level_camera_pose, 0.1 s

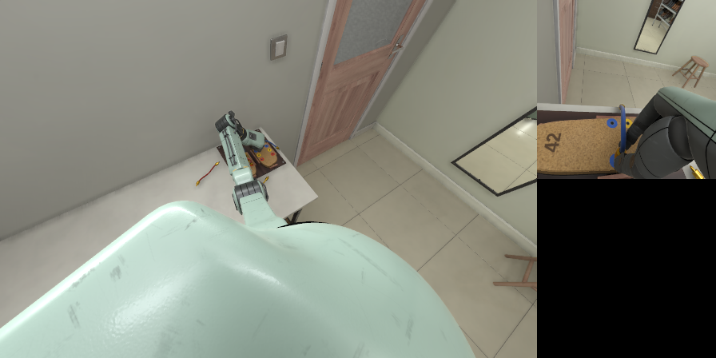R -71 759 641, -8 97 24, 100 7 3, 0, tips 18 43 149, 21 70 151, 8 54 76, -14 51 68. Base. Head 43 60. Camera 1653, 0 87 50, 100 0 0
R482690410492597524600507503000t500500500i500500500m500500500r500500500 B500500500 E500500

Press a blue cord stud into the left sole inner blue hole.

R482690410495597524600505503000t504528489i505471488r500501500
